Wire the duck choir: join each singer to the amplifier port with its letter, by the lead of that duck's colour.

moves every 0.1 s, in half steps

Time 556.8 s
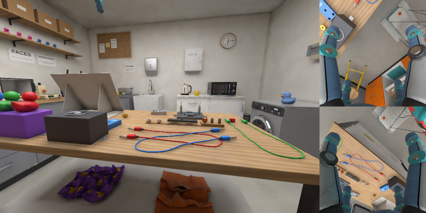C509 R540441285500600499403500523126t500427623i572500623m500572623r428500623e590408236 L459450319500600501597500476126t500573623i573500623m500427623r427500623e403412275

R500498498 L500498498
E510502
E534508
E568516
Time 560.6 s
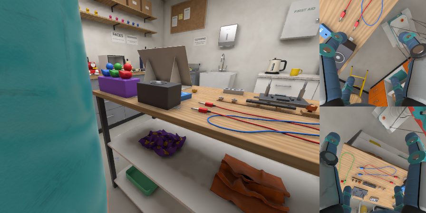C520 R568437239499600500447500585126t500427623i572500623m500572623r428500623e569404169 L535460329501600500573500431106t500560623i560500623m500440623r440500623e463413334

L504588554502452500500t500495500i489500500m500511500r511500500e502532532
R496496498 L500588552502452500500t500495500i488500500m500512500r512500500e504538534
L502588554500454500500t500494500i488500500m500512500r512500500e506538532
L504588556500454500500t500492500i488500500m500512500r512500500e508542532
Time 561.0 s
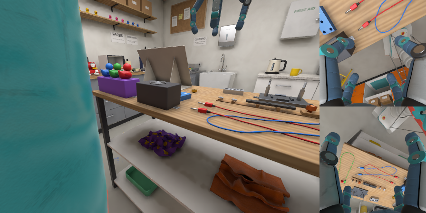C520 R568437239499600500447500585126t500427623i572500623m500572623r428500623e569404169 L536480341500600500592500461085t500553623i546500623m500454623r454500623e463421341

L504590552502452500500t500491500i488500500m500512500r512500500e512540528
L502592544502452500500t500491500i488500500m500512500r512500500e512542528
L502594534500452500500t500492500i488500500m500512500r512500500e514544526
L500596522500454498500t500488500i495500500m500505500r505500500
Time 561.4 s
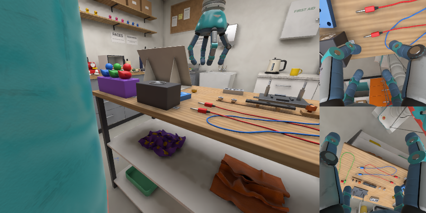C520 R567437239499600500447500585126t500427623i572500623m500572623r428500623e569404169 L537501351500600500600500496061t500543623i533500623m500467623r467500623e466430347

L500592510502456500500t500488500i494500500m500506500r506500500
L498572500502466500500t500488500
R498498498 L498550498502476500500t500496499i491500498m500509498r509500498e508528514
L498524498500486498500t500486495i476500490m500524490r524500490
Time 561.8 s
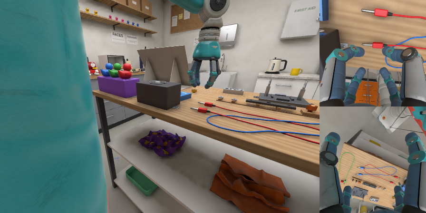C520 R567437239499600500447500585126t500427623i572500623m500572623r428500623e568404169 L537517352500600500597500522042t500530623i527500623m500473623r473500623e470436349

Lt500496499i495500499m500505499r505500499
L500498498t500487496i487500494m500513494r513500494
Lt500504503i513500505m500487505r487500505
hold
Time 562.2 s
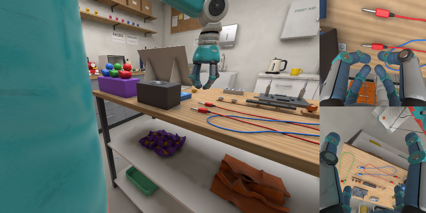C520 R568437239499600500447500585126t500427623i572500623m500572623r428500623e569404169 L537518352501600500597500525020t500520620i514500619m500486619r486500619e469437350

R498498498 L500496500
L504506494500504502500
L508526488500510502500t500501500
L510538486500512500500i501500500m500499500r499500500
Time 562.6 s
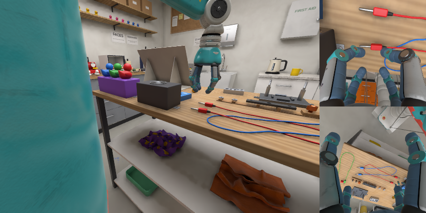C520 R568437239499600500447500585126t500427623i572500623m500572623r428500623e569404169 L538521351500600500598500521039t500527623i526500623m500474623r474500623e472438350

L508538486500512500500
L506526488500510500500
L502510494
hold
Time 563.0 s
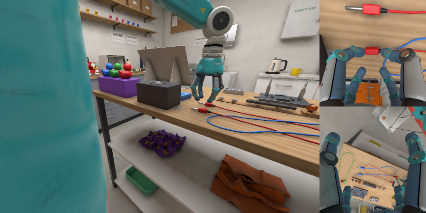C520 R568437239499600500447500585126t500427623i572500623m500572623r428500623e569404169 L540527349499600500599501515040t500527623i527500623m500473623r473500623e475441350

hold
hold
hold
L498494498
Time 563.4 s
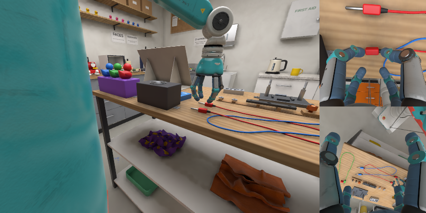C520 R568437239499600500447500585126t500427623i572500623m500572623r428500623e569404169 L540527349500600500599500515040t500527623i527500623m500473623r473500623e475441350

hold
hold
hold
L498514500
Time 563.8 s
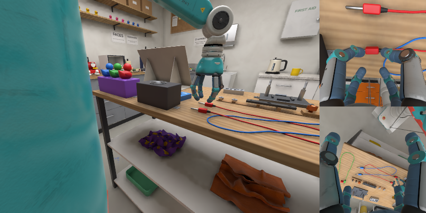C520 R568437239499600500447500585126t500427623i572500623m500572623r428500623e569404169 L540527349500600500599500515040t500527623i527500623m500473623r473500623e475441350

L496530500
L496534500
L498528500
L498524500
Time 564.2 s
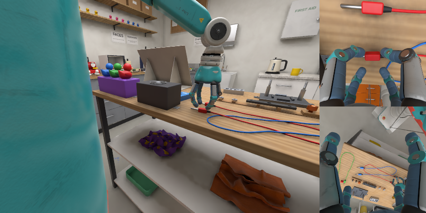C520 R568437239499600500447500585126t500427623i572500623m500572623r428500623e569404169 L539534349499600500599501515040t500527623i527500623m500473623r473500623e476444351

L498522498
L498514498
hold
hold
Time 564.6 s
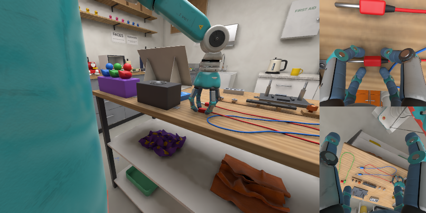C520 R568437239499600500447500585126t500427623i572500623m500572623r428500623e569404169 L539537349499600500599501515040t500527623i527500623m500473623r473500623e478445351

hold
Lt500491500i491500500m500509500r509500500
Lt500488500i487500500m500513500r513500500
Lt500487500i487500500m500513500r513500500
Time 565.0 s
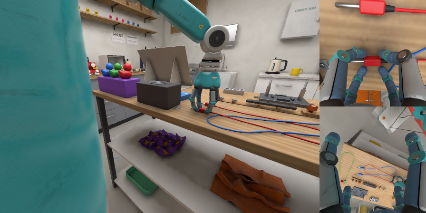C520 R568437239499600500447500585126t500427623i572500623m500572623r428500623e569404169 L539537349500600500599500515028t500520624i521500624m500479624r479500624e478445352

Lt500496498i493500497m500507497r507500497
L500498500t500484490i477500485m500523485r524500485
Lt500473479i463500468m500537468r537500468
Lt500469475i459500461m500541461r541500461
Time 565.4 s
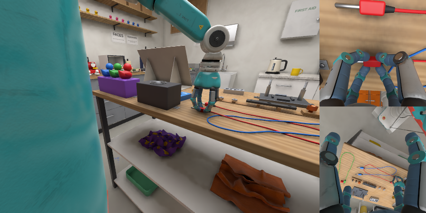C520 R568437239499600500447500585126t500427623i572500623m500572623r428500623e569404169 L539537349500600500599500515018t500516622i516500622m500484622r484500622e478446352

Li460500462m500540462
Lt500471478
hold
Lt500472478
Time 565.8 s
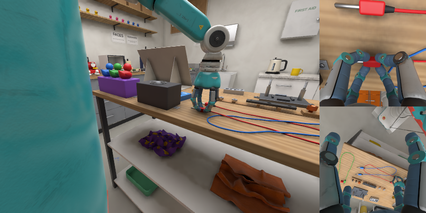C520 R568437239499600500447500585126t500427623i572500623m500572623r428500623e569404169 L539537349500600500599500515017t500515621i516500622m500484622r484500622e478446352

L498500500
hold
hold
hold
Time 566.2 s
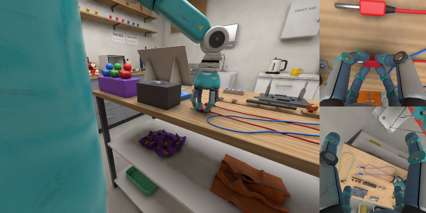C520 R568437239499600500447500585126t500427623i572500623m500572623r428500623e569404169 L539538349500600500599500515017t500515621i516500622m500484622r484500622e478446352

hold
hold
L506474496500492500500
L514452492500484500500e504474488
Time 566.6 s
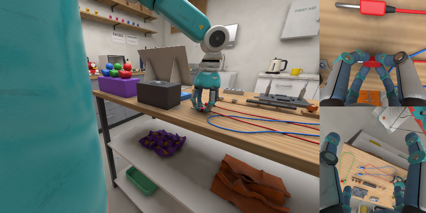C520 R568437239499600500447500585126t500427623i572500623m500572623r428500623e569404169 L540536349499600500599501517017t500515621i516500622m500484622r484500622e478445351

L526444484502480498500
L538452476502478500500
L552468468500478500500
L558486458500478500500
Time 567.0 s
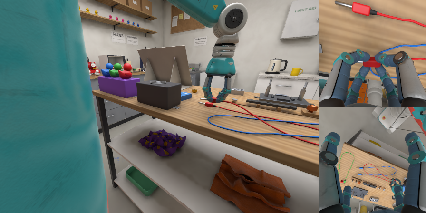C520 R568437239499600500447500585126t500427623i572500623m500572623r428500623e569404169 L548527344500600500595500532017t500515621i516500622m500484622r484500622e483440347

L546502450500478500500
L532512446500478500500
L516520446500480498500
L506526452500484498500
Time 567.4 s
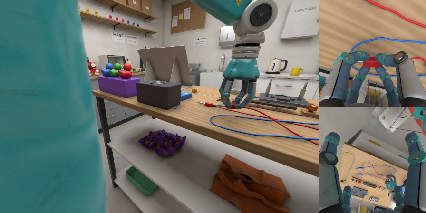C520 R568437239499600500447500585126t500427623i572500623m500572623r428500623e569404169 L555529333500600500588500547017t500515621i516500622m500484622r484500622e493440343

L500526466
L496526480500498500500
L496526490
L496524494e512506496
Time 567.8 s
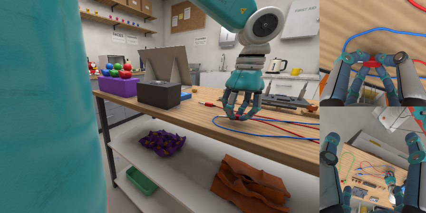C520 R567437239499600500447500585126t500427623i572500623m500572623r428500623e569404169 L555536328500600500586500550017t500515621i516500622m500484622r484500622e496442342

L496512498
hold
Lt500472479m500540461
hold
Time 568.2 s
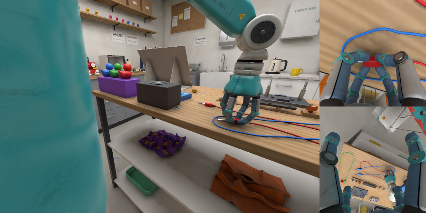C520 R567437239499600500447500585126t500427623i572500623m500572623r428500623e569404169 L555538328500600500587500550017t500515621i516500622m500484622r484500622e497443341

L500498498
hold
hold
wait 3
Lt500481488i470499478m500531478r530499478
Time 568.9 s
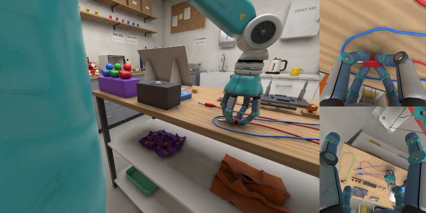C520 R568437239499600500447500585126t500427623i572500623m500572623r428500623e569404169 L555538327500600500587500550017t500515621i516500622m500484622r484500622e497443341

Lt500495497i492500496m500509496r508500496
Lt500501500i501500500m500499500r499500500
Lt500502500i502500500m500497500r498500500
Lt500503500i503500500m500497500r497500500
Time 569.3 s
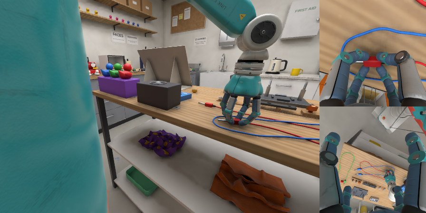C520 R568437239499600500447500585126t500427623i572500623m500572623r428500623e569404169 L555538327500600500587500550022t500518622i518500622m500481623r482500623e497443341

Lt500505500i506500500m500494500r494500500
Lt500509500i509500500m500492500r491500500
Lt500509501i508500500m500492500
Lt500505501m500495500r496500500
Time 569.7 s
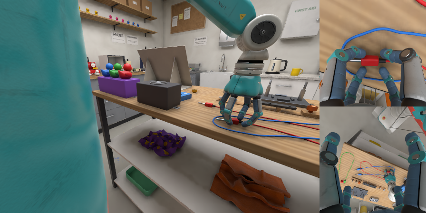C520 R568437239499600500447500585126t500427623i572500623m500572623r428500623e569404169 L555538327500600500587500550039t500527622i526500622m500474623r474500623e497443341

Lt500501501i502500501m500498501
hold
hold
L498490500
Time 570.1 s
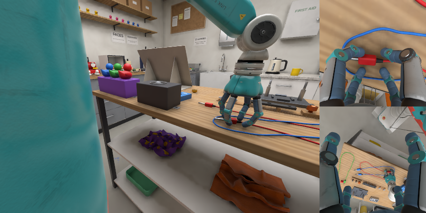C520 R568437239499600500447500585126t500427623i572500623m500572623r428500623e569404169 L555538327500600500587500550040t500527623i527500623m500473624r473500623e497443341

L498472500
L498452504500502500500
L496440516500508500500
L494436534500514500500
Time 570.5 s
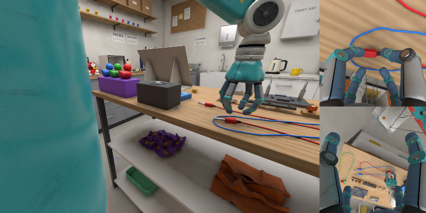C520 R568437239499600500447500585126t500427623i572500623m500572623r428500623e569404169 L555528330500600500589500546040t500527623i527500623m500473624r473500623e493439342

L492440558500522500500
L490452576500528500500
L488470588500530500500
L488482592500530500500
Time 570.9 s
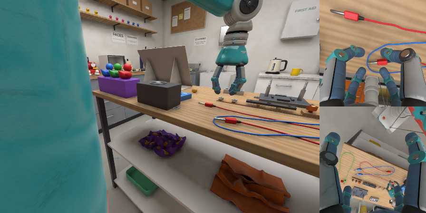C520 R568437239499600500447500585126t500427623i572500623m500572623r428500623e569404169 L553519347500600500596500528040t500527623i527500623m500473624r473500623e485439346

L488488590500528500500
L488492582500526500500
L490492562500520500500
L494494542500514500500
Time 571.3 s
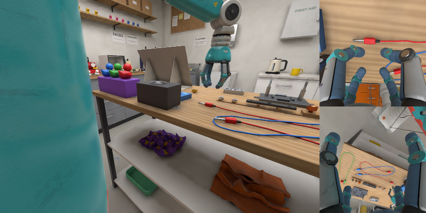C520 R568437239499600500447500585126t500427623i572500623m500572623r428500623e569404169 L551518363500600500599500511040t500527623i527500623m500473624r473500623e483444349

L498496520
hold
hold
L498522498500502500500
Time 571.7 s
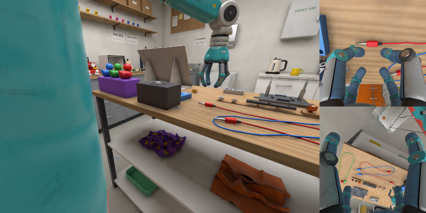C520 R568437239499600500447500585126t500427623i572500623m500572623r428500623e569404169 L551518365501600500600499509040t500527623i527500623m500473624r473500623e483445349

L500548500e514516500
L500562500500502502500e518526502
L502556500502504500500e516528504
L500544498e510522504
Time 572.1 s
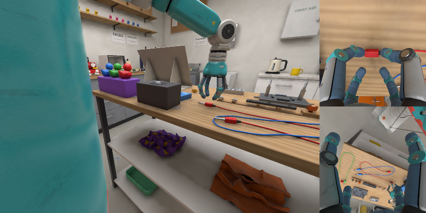C520 R568437239499600500447500585126t500427623i572500623m500572623r428500623e569404169 L552531365500600500600500507040t500527623i527500623m500473624r473500623e486449350

L496532500500500500500
L498526500
L500524498
L500514498
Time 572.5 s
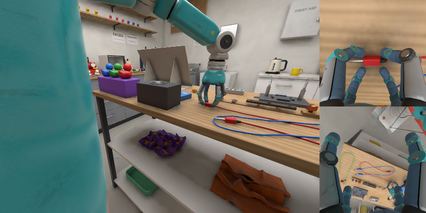C520 R568437239499600500447500585126t500427623i572500623m500572623r428500623e569404169 L552537365500600500600500507040t500527623i527500623m500473624r473500623e487453350

hold
hold
Lt500496500i496500500m500505500r503500501
Lt500488500i488500500m500513500r511500501
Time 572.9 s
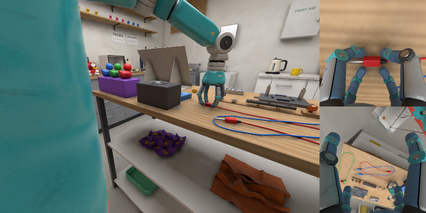C520 R568437239499600500447500585126t500427623i572500623m500572623r428500623e569404169 L552538365500600500600500507036t500525623i525500623m500475624r474500623e487453350

Li488500500r511500500
Lt500488500i487500499m500513499r513500499
Lt500494497i489500495m500512495r511500495
Lt500482488i472500481m500529480r529500481
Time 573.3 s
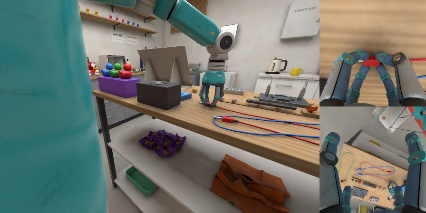C520 R568437239499600500447500585126t500427623i572500623m500572623r428500623e569404169 L552537365500600500600500507019t500516624i517500624m500483624r482500624e487453350

Lt500472476i461500463m500540462r540500463
Lt500470475i460500461m500541459r541500461
Lt500471477
Lt500472478i460500461
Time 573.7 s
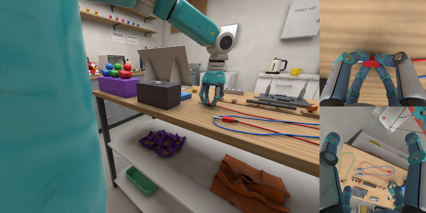C520 R568437239499600500447500585126t500427623i572500623m500572623r428500623e569404169 L552537365500600500600500507016t500514621i516500623m500484623r484500622e487453350

L498498500
L498500500
hold
hold
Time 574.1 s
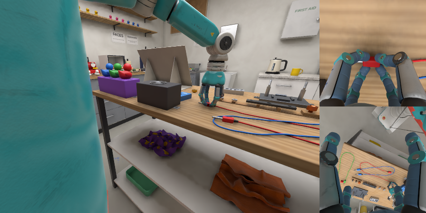C520 R568437239499600500447500585126t500427623i572500623m500572623r428500623e569404169 L552538365500600500600500507016t500514621i516500623m500484623r484500622e487454351

L498498498
hold
hold
L510484492500496500500
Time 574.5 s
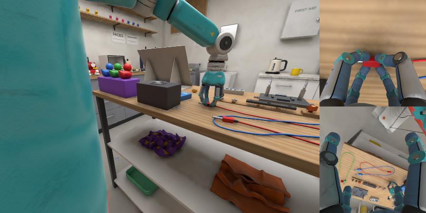C520 R568437239499600500447500585126t500427623i572500623m500572623r428500623e569404169 L552538365499600500600501507016t500514621i516500623m500484623r484500622e487454351

L522470482500492500500
L538470472500488500500
L550482466500486500500
L556494464502484500500
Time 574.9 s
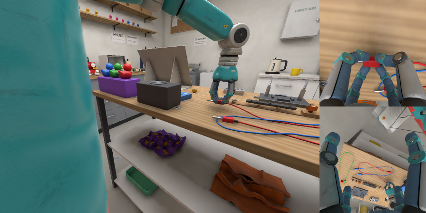C520 R568437239499600500447500585126t500427623i572500623m500572623r428500623e569404169 L561533359499600500599501517016t500514621i516500623m500484623r484500622e493452347

L558498462502484498500
L554500462500484498500
L548504466500486500500
L538508474500492500500
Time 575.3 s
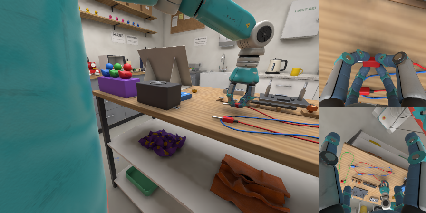C520 R568437239499600500447500585126t500427623i572500623m500572623r428500623e569404169 L572534351499600500596500527016t500514621i516500623m500484623r484500622e503455341

L528510480
L518512486
L512516488
L508510492
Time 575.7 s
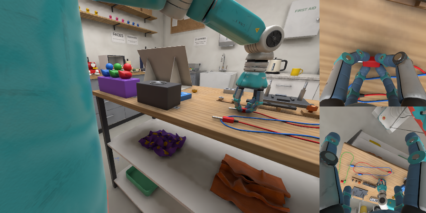C520 R568437239499600500447500585126t500427623i572500623m500572623r428500623e569404169 L576538348500600500596500527016t500514621i516500623m500484623r484500622e508459338

hold
hold
L498498500t500473479m500541458
Lt500479485i466500473m500535471r533500474
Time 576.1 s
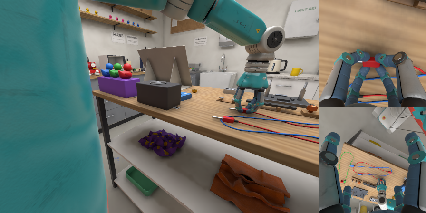C520 R568437239499600500447500585126t500427623i572500623m500572623r428500623e569404169 L576538348500600500596500527016t500514621i516500623m500484623r484500622e509459338

Lt500492496i486500493m500514493r513500494
Lt500501500i501500500m500499500r499500500
Lt500502500i502500500m500498500r498500500
Lt500502500i503500500m500497500r497500500
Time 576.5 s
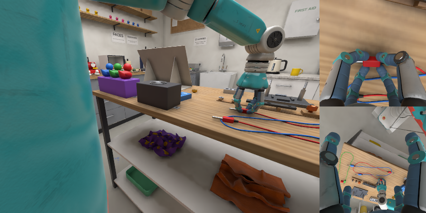C520 R568437239499600500447500585126t500427623i572500623m500572623r428500623e569404169 L576538348500600500596500527021t500517622i518500623m500482624r481500623e509459338

Lt500503500i504500500m500496500r497500500
Lt500509501i509500500m500490500r492500500
Lt500511501i510500500m500489499r491500500
Lt500507501i506500500m500494500r494500500
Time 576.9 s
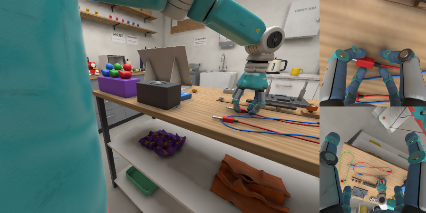C520 R568437239499600500447500585126t500427623i572500623m500572623r428500623e569404169 L576538348500600500596500527039t500526623i526500623m500473623r474500623e509460338

Lt500502500m500498500r498500500
Lm500501500
hold
L498494498
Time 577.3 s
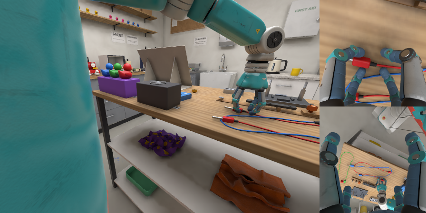C520 R568437239499600500447500585126t500427623i572500623m500572623r428500623e569404169 L576538348500600500596500527040t500527623i527500623m500473623r473500623e509460338

L498474498
L498452498
L492434494e488456498
L484422490
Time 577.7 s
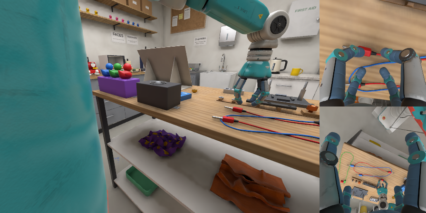C520 R568437239499600500447500585126t500427623i572500623m500572623r428500623e569404169 L575528347500600500596500527040t500527623i527500623m500473623r473500623e507454338

L474412484
L466406478
L454408470
L446414462
